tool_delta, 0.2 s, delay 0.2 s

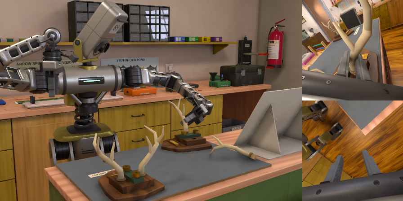R -365 185 1240, -3 100 0, 4 1 -100, 44. L 150 351 1467, -59 15 -80, -57 63 53, 15. Base. Camera 456, 0 17 99, 100 0 0

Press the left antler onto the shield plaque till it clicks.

R500500500 L492506501500500500485 B500500500
